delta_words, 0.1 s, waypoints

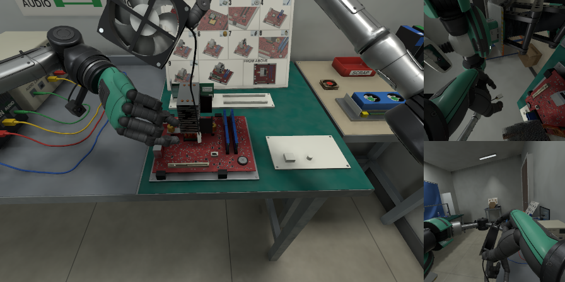R -61 53 290, -44 50 -75, -85 -50 16, 52, tips 15 0 125, 15 88 126, 6 45 62, -10 43 56, -22 42 51. L -69 252 270, 87 49 6, -12 11 99, 21, tips 15 -22 124, 15 -72 125, 6 -44 75, -10 -40 66, -21 -39 60. Base. Camera 400, 0 72 69, 100 -1 0

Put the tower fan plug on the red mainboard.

R right 1 down 1 near 1 cw 1 close 15t502537497i503465494m500499501r500499501l500500500 L right 28 down 4 near 2 tipnear 9 cw 1 tipright 1 close 1t500500500i500500500m500500500r500500500l500500500 B500500500
